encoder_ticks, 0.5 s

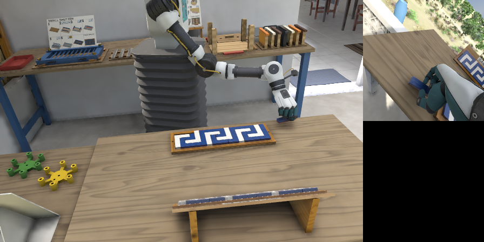R joints 32 -2 58 -34 -69 62, 587 -291 856, 0 0 -100, 58 -81 0, 8, tips 18 30 107, 18 62 108, 7 44 67, -10 40 60, -21 40 54. Torso joints 423. Base. Camera 481 -1437 1536, -27 81 -52, 96 27 -8
2407,2023,2710,1662,1259,2749,8,18,30,107,18,62,108,7,44,67,-10,40,60,-21,40,54,423,0,0,2048

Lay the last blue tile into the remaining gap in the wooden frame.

2408,2022,2736,1667,1236,2733,0,18,42,101,20,50,101,7,45,62,-10,41,57,-21,41,51,423,0,0,2048
